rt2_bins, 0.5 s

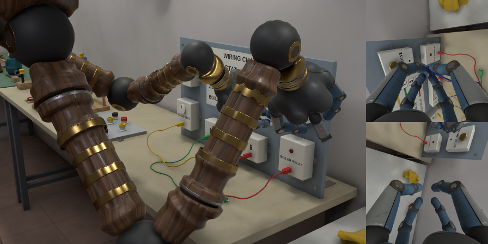R 564 -525 346, 72 23 -66, 66 -53 53, 38, tips 0 -29 179, 29 0 179, 0 28 179, -29 0 179. L 669 -271 274, 76 -6 -65, -51 -67 -54, 19, tips 0 22 179, 17 0 177, 0 -17 177, -20 -1 179. Base. Camera -176 -1100 632, 54 78 -30, 82 -57 -1

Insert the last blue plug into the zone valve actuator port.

0 128 128 128 128 128 128 206 128 128 128 128 128 128 128 128 128 128 128 128 175 128 134 128 127 160 234 128 128 128 128 128 128 128 128 128 127 128 128 128 128 128
